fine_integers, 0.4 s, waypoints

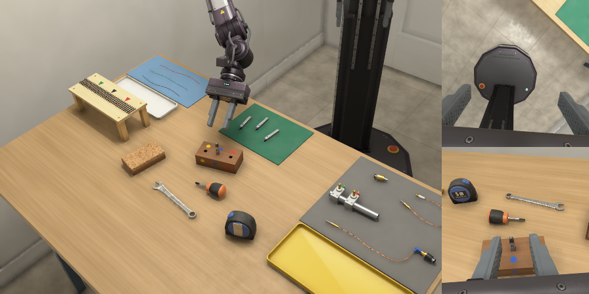R 544 -427 916, 83 -20 -52, -23 -97 0, 34. L 302 -60 1090, 0 0 -100, 0 -100 0, 110. Camera 1491 -193 1755, -70 -17 -69, -16 98 -8
54364,-42726,91587,26286,-3141,14717,3412,30187,-6029,109038,-31389,1,28,11000

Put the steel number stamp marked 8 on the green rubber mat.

55962,-42121,89974,26077,-3150,15002,3412,30173,-5989,109035,-31397,-3,18,11000
